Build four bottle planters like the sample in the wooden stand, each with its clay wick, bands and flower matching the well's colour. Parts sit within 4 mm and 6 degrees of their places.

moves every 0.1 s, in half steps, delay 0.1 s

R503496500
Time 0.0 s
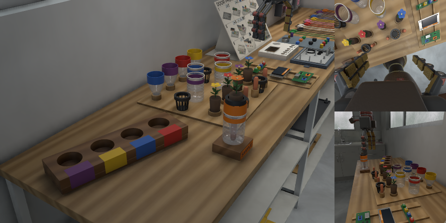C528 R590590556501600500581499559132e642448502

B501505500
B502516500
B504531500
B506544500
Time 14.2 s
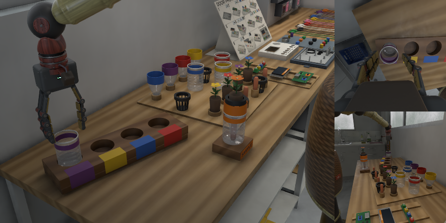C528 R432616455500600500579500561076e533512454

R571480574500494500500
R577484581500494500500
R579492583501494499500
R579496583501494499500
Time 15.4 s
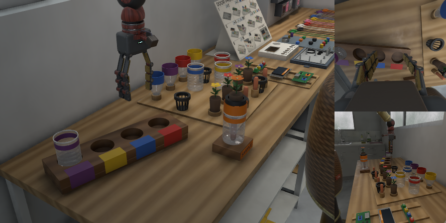C528 R477612504499600500571501571082e558479479

R579496583501494499500
R579496583501494499500
R582498583501494499500
R580496584501494499500
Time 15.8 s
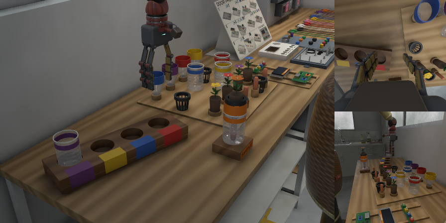C528 R494612521499600500567501574082e567474487

R577494584501494499500
R579496583501494499500
R579498583501494499500
R580498581501494499500
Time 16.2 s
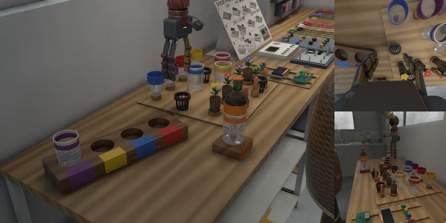C528 R512612541499600500564501577082e577471498

R580498581501494499500
R579496583501494499500
R579496585501494499500
R577496584501494499500
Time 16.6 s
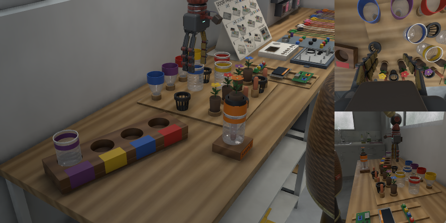C528 R526613556500600500560501580082e583471504

R577496584501494499500
R579498583501494499500
R578502578503494500500
R570506569503494500500
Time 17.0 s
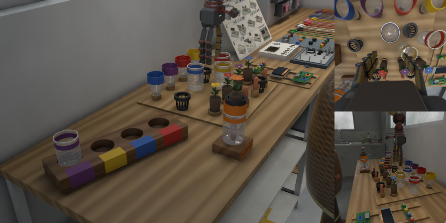C528 R544613576500600500556500583082e593472515

R552510553
R532510533
R515508514
hold
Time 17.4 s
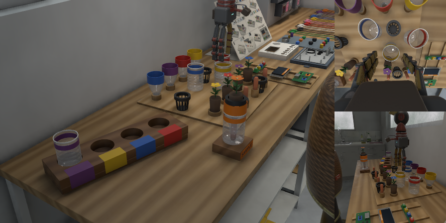C528 R554615586499600500554500584082e596474520

R501496499500500500500
hold
hold
hold
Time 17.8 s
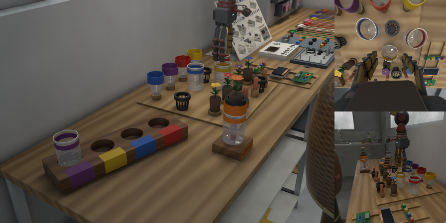C528 R554615586500600500554500584082e596475520

hold
R500498497
hold
R500498497
hold
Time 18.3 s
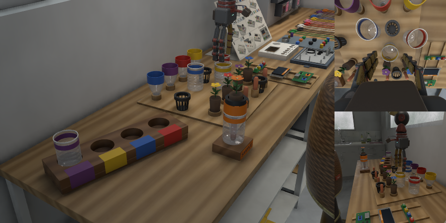C528 R553616586500600500554500584082e595475520

hold
hold
R504508499
R504522499
R504538496
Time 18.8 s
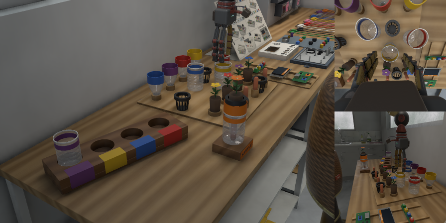C528 R554618586500600500554500584082e595476521

R501542499
R503538497
R501526499
R503512497
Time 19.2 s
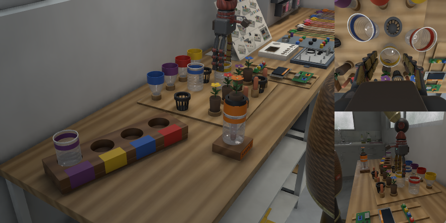C528 R553626586500600500554500584082e593480524

hold
hold
R503496500500500500472
hold
